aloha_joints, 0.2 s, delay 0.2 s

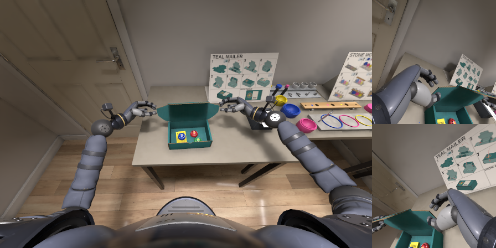R joints 17 49 -23 100 101 -31 27, 564 -182 167, 8 95 -31, 100 -8 0, 21, tips 16 29 124, 23 65 125, 7 66 125, -10 40 66, -21 40 59. L joints 4 25 0 112 67 -47 41, 542 157 168, 20 -93 -31, -98 -21 0, 21, tips 15 -29 124, 23 -65 125, 6 -65 124, -10 -40 66, -22 -39 59. Torso joints 702. Base. Head 0 53. Camera 124 0 605, 61 0 -80, 0 -100 0
[0.074, 0.435, -0.007, 1.954, 1.176, -0.828, 0.723, 0.22, 0.015, -0.029, 0.124, 0.023, -0.065, 0.125, 0.006, -0.065, 0.124, -0.010, -0.040, 0.066, -0.022, -0.039, 0.059, 0.303, 0.855, -0.406, 1.748, 1.766, -0.544, 0.477, 0.22, 0.016, 0.029, 0.124, 0.023, 0.065, 0.125, 0.007, 0.066, 0.125, -0.010, 0.040, 0.066, -0.021, 0.040, 0.059, 0.702, 0.000, 0.000, 0.000, 0.000, 0.921]

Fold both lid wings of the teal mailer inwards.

[0.069, 0.390, -0.044, 1.968, 1.084, -0.806, 0.764, 0.15, 0.015, -0.030, 0.125, 0.024, -0.064, 0.126, 0.006, -0.064, 0.125, -0.010, -0.040, 0.067, -0.021, -0.039, 0.060, 0.328, 0.827, -0.462, 1.759, 1.684, -0.505, 0.541, 0.18, 0.016, 0.031, 0.124, 0.023, 0.063, 0.124, 0.007, 0.064, 0.125, -0.010, 0.040, 0.066, -0.021, 0.039, 0.059, 0.702, 0.000, 0.000, 0.000, 0.001, 0.920]
